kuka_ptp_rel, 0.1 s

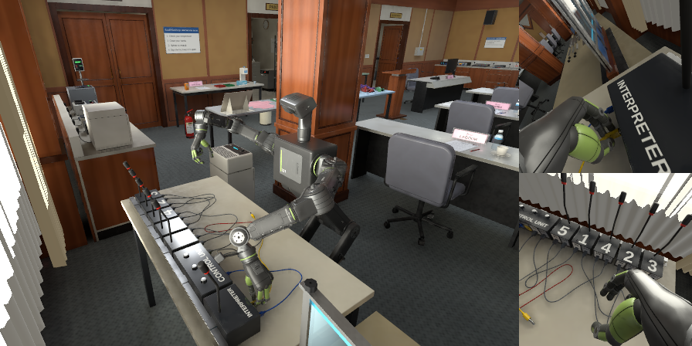R joints 136 80 -111 105 -69 88 -141, 382 -341 1079, -34 36 -87, 93 0 -37, 44, tips 15 17 124, 24 76 125, 7 77 125, -10 41 66, -21 39 60. L joints 96 36 -121 67 -105 89 -49, 567 396 842, 3 1 -100, 14 -99 0, 5, tips 14 -36 124, 25 -56 125, 5 -56 124, -10 -42 57, -22 -42 52. Torso joints 365. Base. Camera 984 1023 1642, -52 -75 -40, -82 57 0

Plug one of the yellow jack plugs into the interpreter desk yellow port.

R: PTP_REL {A1 -0.05, A2 -0.08, A3 -0.03, A4 -0.09, A5 0.01, A6 -0.05, A7 -0.04}
R: GRIP(44.8)
L: PTP_REL {A1 -0.41, A2 -0.80, A3 0.16, A4 -1.58, A5 0.16, A6 -0.18, A7 -0.71}
L: GRIP(0.0)
SET_base({forward -0.1, left 0.0, turn_left 0.05})
